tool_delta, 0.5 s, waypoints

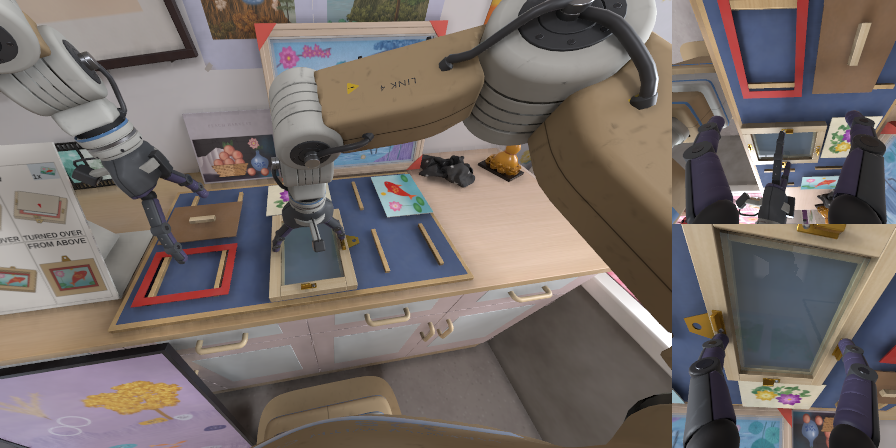R -58 393 313, -8 98 19, -97 -2 -26, 126, tips 0 -74 146, 0 74 147. L -260 297 281, 17 99 4, -17 -1 99, 126, tips 0 80 143, 0 -79 144. Base. Head -10 47. Camera 443, 0 73 68, 100 0 0

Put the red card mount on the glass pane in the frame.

R492478451496500481500t500499500i500501500 L569484530500506502492t500487505i500517506 B500500500
